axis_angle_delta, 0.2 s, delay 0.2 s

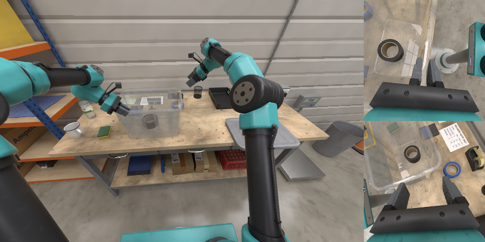R 769 -110 1218, 17 69 -70, 98 -21 3, 76. L 584 244 1140, 2 -71 -71, -100 -1 -2, 14. Camera 55 -6 1510, 76 -6 -65, -8 -100 0

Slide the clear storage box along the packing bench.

right position: 4.9 -1.3 -0.4; rotation: 0.35 -0.44 -0.83 11.3
left position: -0.6 6.0 0.0; rotation: 0.04 0.60 0.80 2.5; gripper: 0.0
